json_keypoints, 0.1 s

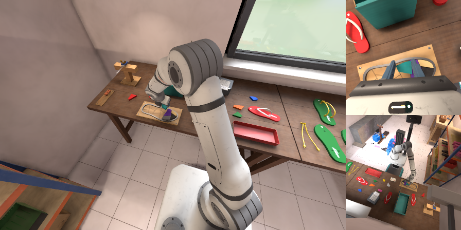R 509 380 73, 41 -7 -91, -19 -98 -1, 43. Base. Camera -5 172 685, 58 17 -80, 28 -96 0
{"arm": {"points": [460.1, 389.1, 182.2, 515.5, 411.3, 73.4, 503.4, 349.2, 73.0]}, "base": [0.0, 0.0, 0.000]}

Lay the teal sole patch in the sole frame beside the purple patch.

{"arm": {"points": [460.7, 395.9, 169.6, 516.2, 415.6, 60.8, 504.7, 356.2, 61.0]}, "base": [0.1, 0.0, 0.000]}
